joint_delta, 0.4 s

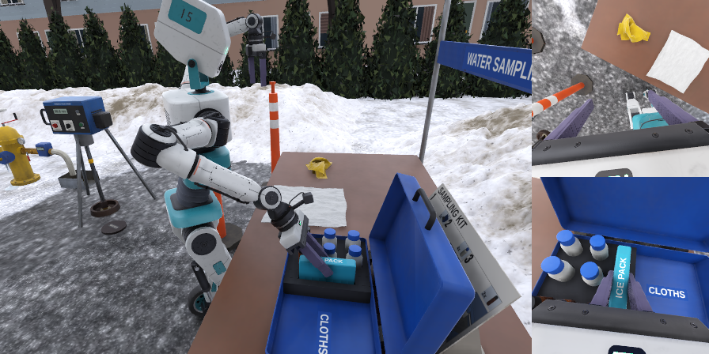R joints 73 134 -108 121 -126 25 -136, 225 -647 82, 51 -35 -79, -56 -83 0, 32. L joints 157 33 -125 87 142 -103 42, 386 212 465, 0 0 -100, 0 -100 0, 128. Torso joints 390. Base. Camera -165 -1213 667, 34 85 -42, 92 -39 -5

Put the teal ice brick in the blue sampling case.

R515494479493479497510490 L500500500500500500500500 B500500500
